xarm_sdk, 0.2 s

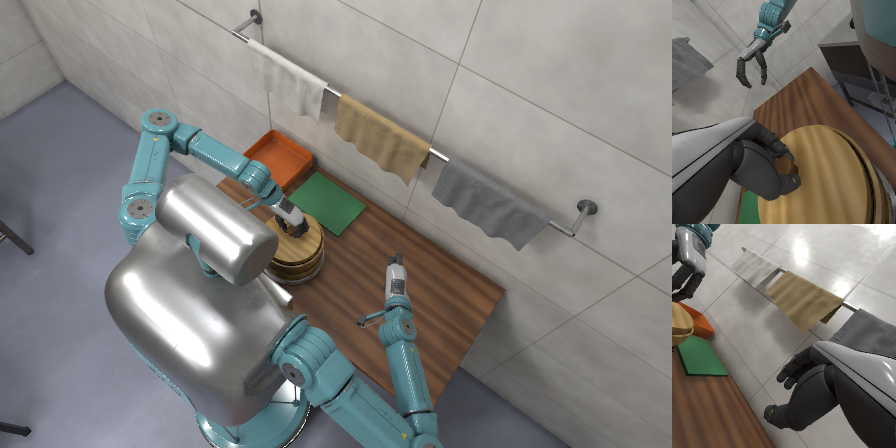R 417 -232 212, 51 29 -81, 70 41 58, 36, tips 15 22 124, 21 72 126, 4 72 126. L 354 77 171, 0 -1 -100, -29 96 -1, 16, tips 16 -32 124, 22 -62 125, 4 -62 125. Base. Camera -128 -382 1372, 42 27 -87, 62 -79 6
right.set_servo_cartesian([416.9, -231.9, 212.1, 144.2, -0.1, 120.1])
right.set_gripper_position(315)
right.move_thumb(14.7, 21.6, 124.4)
right.move_index(21.1, 72.1, 125.5)
right.move_middle(4.1, 72.4, 125.8)
left.set_servo_cartesian([354.4, 77.0, 171.1, -179.7, -0.1, -162.9])
left.set_gripper_position(138)
left.move_thumb(15.6, -31.5, 124.2)
left.move_index(21.8, -62.0, 125.1)
left.move_middle(4.1, -62.1, 125.1)
base.move(0.0, 0.0, 0.0)

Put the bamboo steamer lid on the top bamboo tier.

right.set_servo_cartesian([417.0, -231.8, 211.8, 144.2, -0.1, 120.1])
right.set_gripper_position(318)
right.move_thumb(14.9, 22.1, 124.4)
right.move_index(21.1, 72.2, 125.5)
left.set_servo_cartesian([354.4, 77.1, 166.1, -179.7, -0.1, -162.9])
left.set_gripper_position(5)
left.move_thumb(17.5, -43.6, 121.1)
left.move_index(20.3, -54.2, 123.1)
left.move_middle(4.9, -56.2, 123.1)
base.move(0.2, -0.2, 0.0)
